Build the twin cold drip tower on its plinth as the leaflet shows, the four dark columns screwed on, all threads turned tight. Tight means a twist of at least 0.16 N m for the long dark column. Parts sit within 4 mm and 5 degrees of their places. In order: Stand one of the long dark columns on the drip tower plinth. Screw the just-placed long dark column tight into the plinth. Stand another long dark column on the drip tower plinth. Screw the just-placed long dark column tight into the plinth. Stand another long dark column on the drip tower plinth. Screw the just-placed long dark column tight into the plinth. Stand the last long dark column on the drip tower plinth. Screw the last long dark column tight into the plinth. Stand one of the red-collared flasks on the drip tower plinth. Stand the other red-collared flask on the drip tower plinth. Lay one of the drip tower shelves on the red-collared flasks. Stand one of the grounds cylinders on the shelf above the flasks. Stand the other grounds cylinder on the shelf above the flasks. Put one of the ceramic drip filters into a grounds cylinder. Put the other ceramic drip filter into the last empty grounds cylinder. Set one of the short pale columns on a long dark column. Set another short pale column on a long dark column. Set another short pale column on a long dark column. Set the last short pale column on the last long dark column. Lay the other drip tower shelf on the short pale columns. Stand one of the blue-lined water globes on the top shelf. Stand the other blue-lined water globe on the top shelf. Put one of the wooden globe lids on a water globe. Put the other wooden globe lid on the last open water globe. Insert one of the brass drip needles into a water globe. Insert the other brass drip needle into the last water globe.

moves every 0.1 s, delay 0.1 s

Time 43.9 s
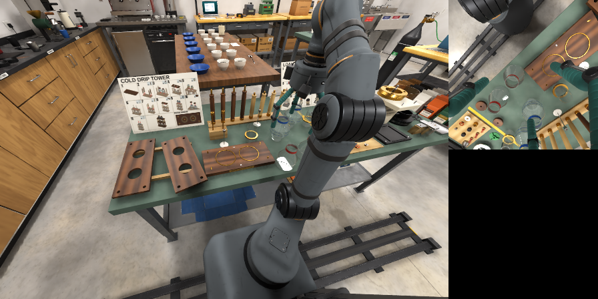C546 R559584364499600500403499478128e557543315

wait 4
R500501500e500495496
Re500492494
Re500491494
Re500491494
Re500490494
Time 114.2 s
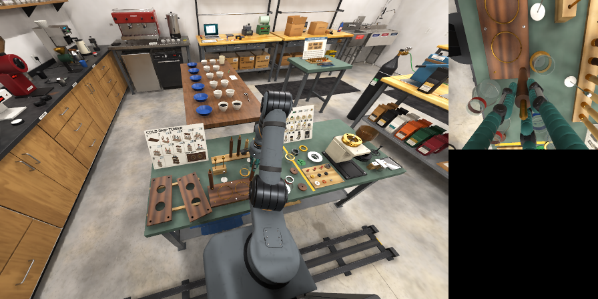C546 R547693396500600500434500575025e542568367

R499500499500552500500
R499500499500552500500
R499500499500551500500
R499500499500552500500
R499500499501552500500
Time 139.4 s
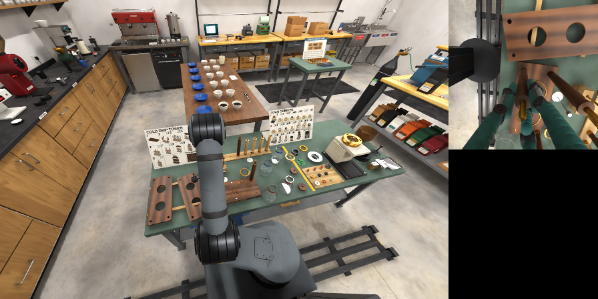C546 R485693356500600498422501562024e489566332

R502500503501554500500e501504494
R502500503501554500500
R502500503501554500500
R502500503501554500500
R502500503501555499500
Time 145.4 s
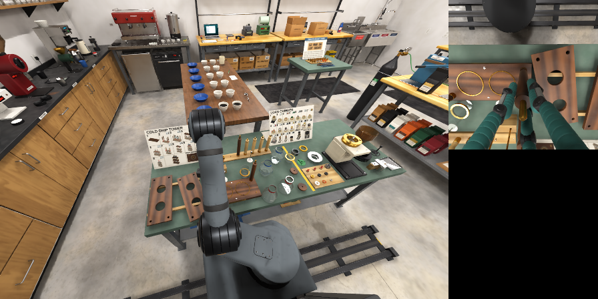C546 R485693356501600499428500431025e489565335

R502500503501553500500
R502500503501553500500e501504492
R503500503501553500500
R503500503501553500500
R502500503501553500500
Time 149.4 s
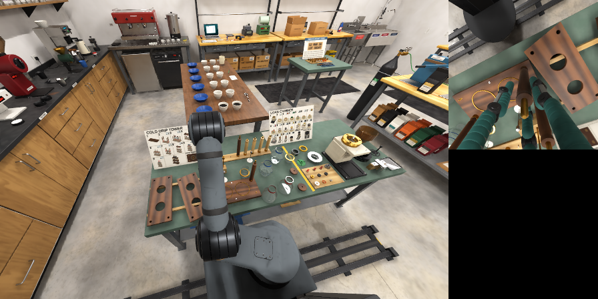C546 R485694357501600500424501435038e488565334

R501500501500448500500
R500500501500448500500
R500500500500448500500
R500500499500448499500e499499504
R500500500500447499500
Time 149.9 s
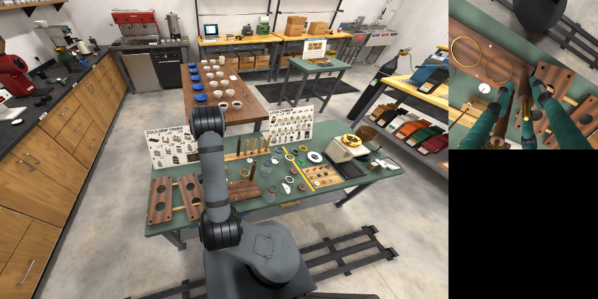C546 R485694356501600501514501401038e488564337

R499500500500448500500e501498506
R500501500499448500500
R500500500500448499500
R500500501500448500500
R500500500500452500500e500498508
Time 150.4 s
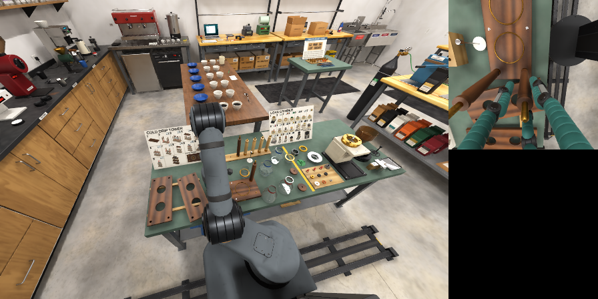C546 R485694357500600501591500459038e489563342

R501500500500470500500
R500500499500489500500
hold
hold
R500500500500506500477
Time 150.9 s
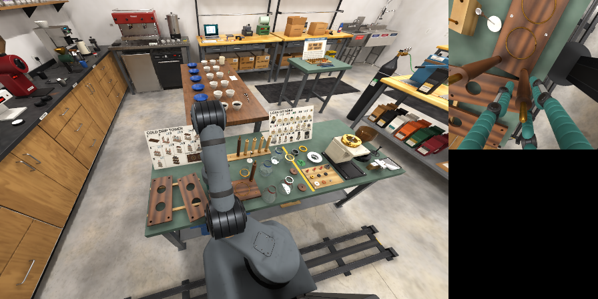C546 R485695356500600501599500485038e489563343

R500500500500513500500
R500500500500529500500
R500500501500544500500
R500500504501551500500
R502500503500553500500
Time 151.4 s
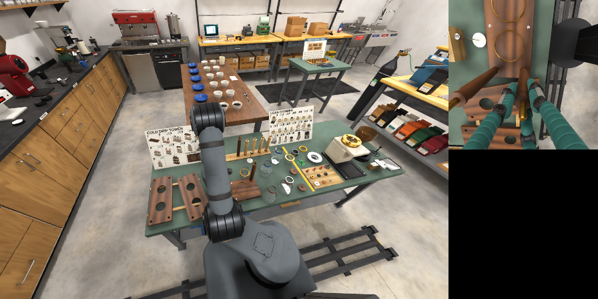C546 R485695356501600500572500431025e489564341

R502500503501553500500
R502500503501553500500
R502500503501553500500
R502500503501553500500
R502500503501553500500
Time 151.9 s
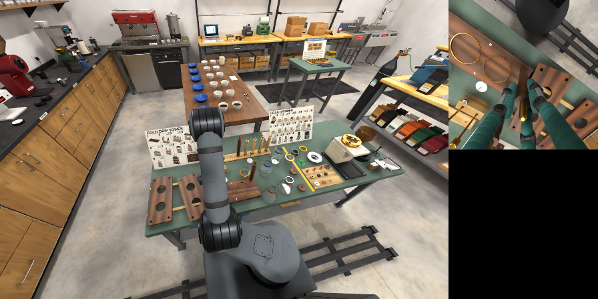C546 R485695356501600499481500402024e488565337

R502500503501553500500
R502500503501553500500
R502500503501553500500
R502500503501553500500
R502500503501553500500
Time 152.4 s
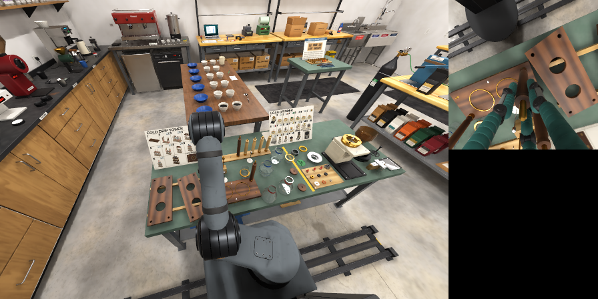C546 R485695356501600499411500454024e488566335

R502500503501553500500e501504492
R502500503501553500500
R503500503501553499500
R502500503501553499500
R502500503501553500500
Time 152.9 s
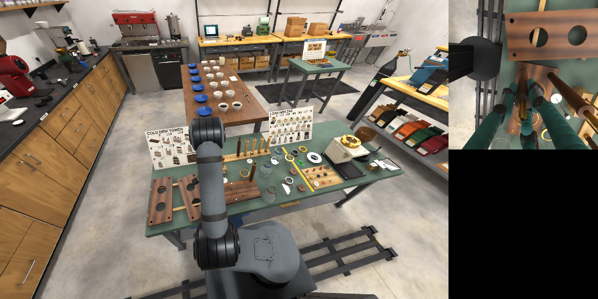C546 R485696356500600498419501558024e489569332

R502500503501553500500
R502500503501553499500
R502500503501553499500
R502500503501553500500
R502500503501553500500e501503494
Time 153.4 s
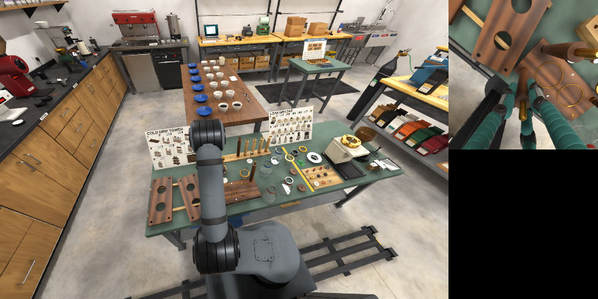C546 R485696356499600499505501600024e489569330

R502500503500553500500
R502500503501553500500
R502500503501553500500
R502500503500550500500
R502500503500531500500
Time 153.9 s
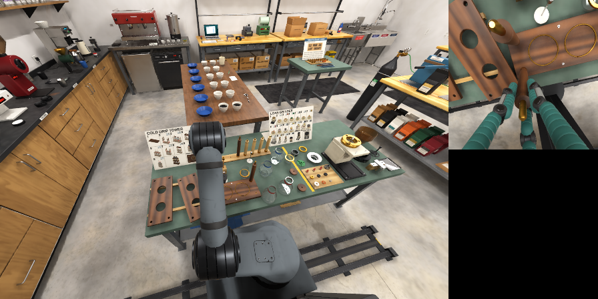C546 R485696356499600500586501551024e489570328

hold
hold
hold
R502500503501496500513
R502500503501488500500
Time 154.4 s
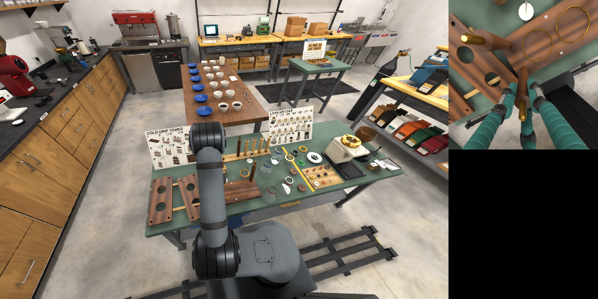C546 R485696356499600500589501545027e489570328

R502499503501471499500
R500500500500456499500
R500500499500449500500e501501501
R500500500500448500500
R500500500500448500500
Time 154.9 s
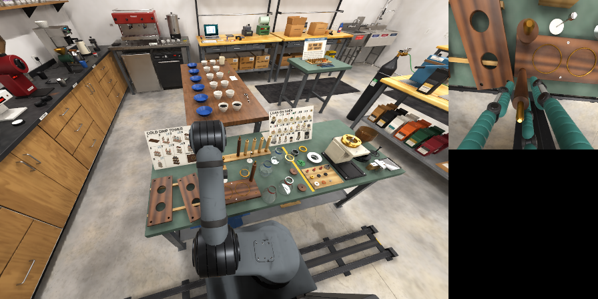C546 R485695357499600500531500595038e489569329

R500500500500448500500
R500500500500448500500
R500500500500448500500
R500500500500448500500
R500500500500448500500
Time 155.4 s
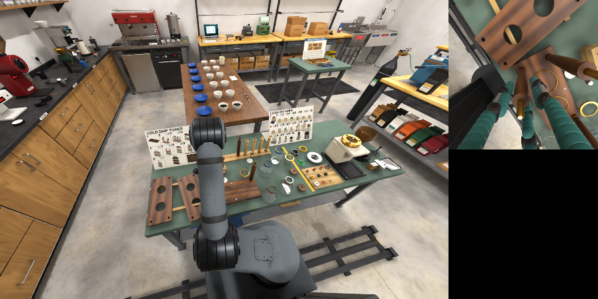C546 R485695356499600499437500577038e489568331

R500500500500448499500
R500500500500448499500e498501501
R500500500500448500500
R500500500499448500500
R500500501499448500500
